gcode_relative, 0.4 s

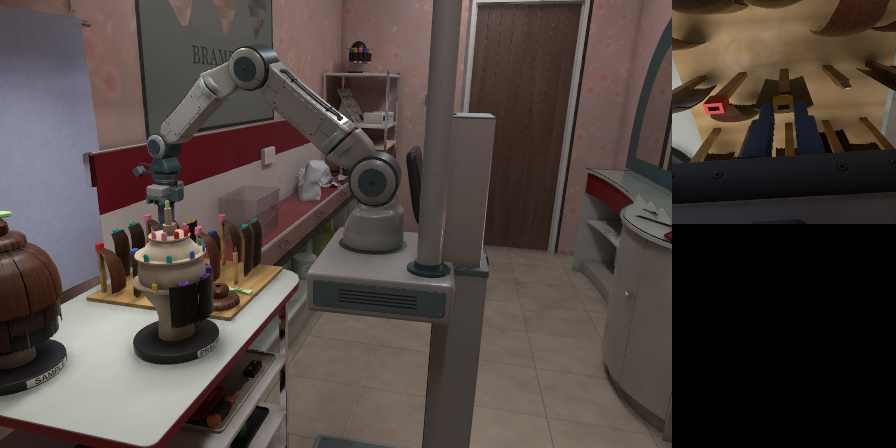R 648 -69 968, 5 0 -100, -5 -100 0, 18. Base. Camera -76 1142 1355, 19 -94 -27, -98 -20 2

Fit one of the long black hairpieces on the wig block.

G91 G1 X-3.4 Y0.5 Z91.9 A0.0 B-0.2 C0.5 S12.3
